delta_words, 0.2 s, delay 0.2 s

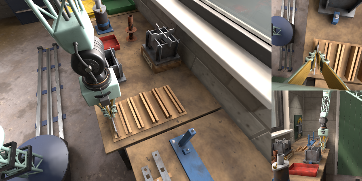R -133 584 295, 0 100 0, 93 0 36, 4. Camera 1429, -2 81 59, 100 3 0

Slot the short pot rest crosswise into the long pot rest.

R up 29 tipaway 0 close 4
